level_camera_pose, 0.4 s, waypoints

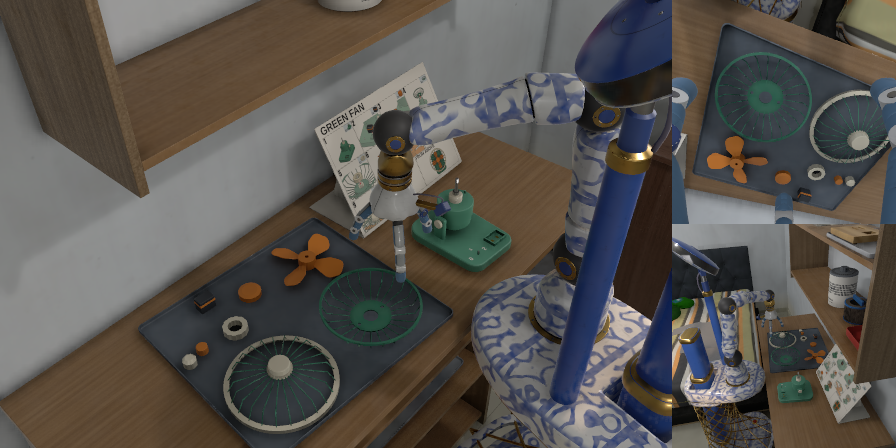R 70 906 991, 0 100 0, -82 0 -58, 142, tips 0 -82 147, 71 41 147, -71 41 147. Base. Camera 1190, -3 65 76, 100 4 0
R518727498500600500418500442142t500500500i500500500m500500500 B500500500

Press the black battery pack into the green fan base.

B507546499
